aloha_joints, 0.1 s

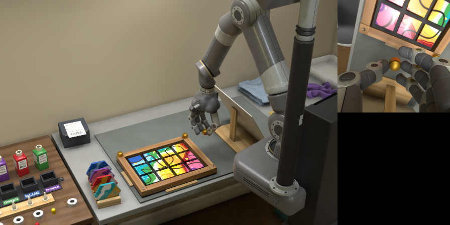R joints -5 27 -10 122 -1 37 -28, 504 -36 162, 0 0 -100, 99 12 0, 20, tips 0 -20 175, 30 17 177, 0 23 178, -30 16 176. Torso joints 838. Base. Camera -825 1214 1363, 67 -53 -52, -63 -78 -1
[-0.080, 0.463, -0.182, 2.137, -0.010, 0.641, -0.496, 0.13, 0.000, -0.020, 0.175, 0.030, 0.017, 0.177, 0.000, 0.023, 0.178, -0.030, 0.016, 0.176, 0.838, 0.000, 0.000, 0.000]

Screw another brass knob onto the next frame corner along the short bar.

[-0.035, 0.424, -0.093, 2.159, -0.093, 0.648, -0.746, 0.03, 0.000, -0.015, 0.173, 0.030, 0.017, 0.177, 0.000, 0.015, 0.176, -0.030, 0.016, 0.176, 0.838, 0.000, 0.000, 0.000]
